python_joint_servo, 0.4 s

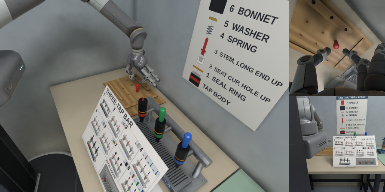R joints -39 63 -25 76 -138 -54 -121, 677 250 105, 4 -3 -100, 79 -61 5, 37, tips 0 -31 175, 30 122 160, 0 29 178, -30 125 157. Torso joints 886. Camera 473 -584 703, 22 73 -65, 97 -24 6
arm.servo_j([-0.676, 1.094, -0.444, 1.322, -2.406, -0.939, -2.120])
arm.gripper.move(0.037)
arm.move_thumb(0.000, -0.031, 0.175)
arm.move_index(0.030, 0.122, 0.160)
arm.move_middle(0.000, 0.029, 0.178)
arm.move_ring(-0.030, 0.125, 0.157)
torso.move(0.886)

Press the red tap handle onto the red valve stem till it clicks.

arm.servo_j([-0.672, 1.120, -0.438, 1.310, -2.403, -0.922, -2.128])
arm.move_index(0.030, 0.126, 0.156)
arm.move_ring(-0.030, 0.124, 0.157)
